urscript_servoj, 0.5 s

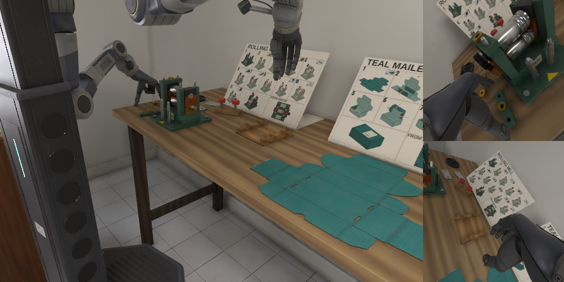R joints 106 99 -90 115 108 -50 -16, 375 -374 247, 0 0 -100, 94 35 0, 44, tips 15 17 124, 22 76 126, 4 76 126, -13 76 121, -27 78 109. L joints 82 -11 -64 116 16 -85 -44, 401 187 55, 0 0 -100, -90 44 0, 96, tips 15 11 123, 24 -104 125, 7 -105 125, -10 -40 65, -22 -39 59. Torso joints 589. Base. Camera -405 -717 411, 74 54 -41, 59 -81 0
servoj([1.8496, 1.7340, -1.5710, 2.0011, 1.8815, -0.8725, -0.2757]) # right
rq_move(139) # right
set_thumb([0.015, 0.017, 0.124]) # right
set_index([0.022, 0.076, 0.126]) # right
set_middle([0.004, 0.076, 0.126]) # right
set_ring([-0.013, 0.076, 0.121]) # right
set_little([-0.027, 0.078, 0.109]) # right
servoj([1.4228, -0.1862, -1.1217, 2.0278, 0.2846, -1.4850, -0.7623]) # left
rq_move(0) # left
set_thumb([0.015, 0.011, 0.123]) # left
set_index([0.024, -0.104, 0.125]) # left
set_middle([0.007, -0.105, 0.125]) # left
set_ring([-0.010, -0.040, 0.065]) # left
set_little([-0.022, -0.039, 0.059]) # left
set_torso([0.589])
set_base([0.000, 0.000, 0.0000])

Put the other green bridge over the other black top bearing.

servoj([1.8500, 1.7337, -1.5706, 2.0006, 1.8825, -0.8731, -0.2767]) # right
set_index([0.021, 0.077, 0.126]) # right
servoj([1.4039, -0.2289, -1.0706, 2.0008, 0.2686, -1.4480, -0.8228]) # left
set_index([0.024, -0.106, 0.124]) # left
set_middle([0.007, -0.106, 0.125]) # left
set_ring([-0.010, -0.040, 0.066]) # left
set_little([-0.021, -0.039, 0.059]) # left
set_base([0.000, 0.000, 0.0001])
